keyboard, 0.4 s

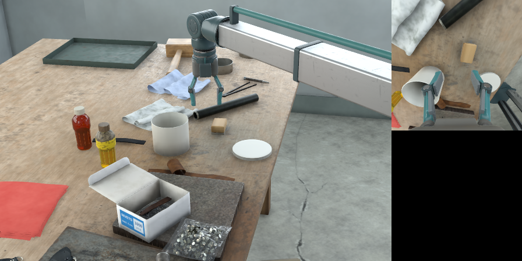R 2 668 1514, 0 100 0, 100 0 1, 62. Camera 780, -2 45 89, 100 4 0

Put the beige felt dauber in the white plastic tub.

> d19 f12 w14 e9
